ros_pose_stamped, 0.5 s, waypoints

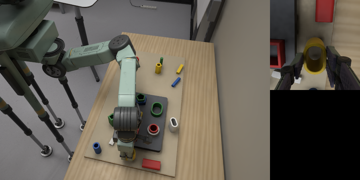R 650 -346 78, 0 -1 -100, 2 -100 1, 39. Base. Camera 724 -618 820, -10 61 -79, 98 17 0
pose: {position: {x: 0.6502, y: -0.3458, z: 0.0777}, orientation: {x: 1.000, y: 0.011, z: 0.000, w: 0.005}}
gripper: {position: 0.0390}
base: {forward: 0.0000, left: 0.0000, turn_left: 0.000}

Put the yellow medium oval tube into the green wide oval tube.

pose: {position: {x: 0.6645, y: -0.3096, z: 0.1338}, orientation: {x: 0.991, y: 0.135, z: 0.001, w: 0.001}}
gripper: {position: 0.0312}
